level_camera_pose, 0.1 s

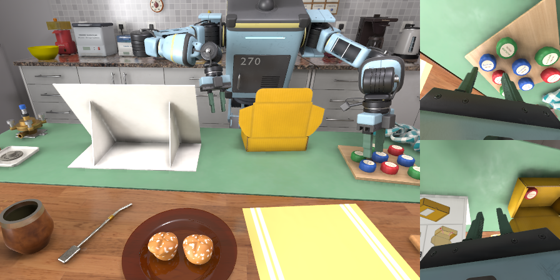R 30 315 901, 12 92 -37, 96 -1 28, 30. L 494 366 666, 11 98 -17, 85 0 53, 53. Base. Camera 442, 0 44 90, 100 0 0
R508579475512592463596499528030 L623592417511598483585500553053 B500500500

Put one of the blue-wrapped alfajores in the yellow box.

R507579475 L623593416512598482584500555060
